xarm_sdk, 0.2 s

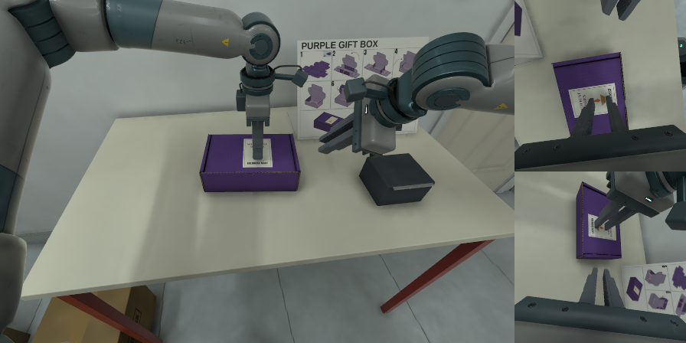R 572 -69 150, 44 38 -81, 88 -1 47, 14. L 591 91 96, 3 0 -100, -98 -18 -3, 27. Base. Head 10 45. Camera 136 14 476, 70 12 -71, 17 -99 0
right.set_servo_cartesian([572.0, -69.5, 149.9, 149.9, -20.0, 100.6])
right.set_gripper_position(95)
left.set_servo_cartesian([590.7, 91.3, 95.7, -178.4, 0.0, -79.7])
left.set_gripper_position(180)
base.move(0.0, 0.0, 0.0)
head.move(9.8, 44.6)

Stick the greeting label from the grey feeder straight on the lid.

right.set_servo_cartesian([571.5, -69.5, 149.7, 149.8, -20.0, 100.4])
left.set_servo_cartesian([590.3, 91.7, 100.6, -178.4, -0.1, -79.7])
base.move(0.0, -0.1, 0.0)
head.move(9.9, 44.7)
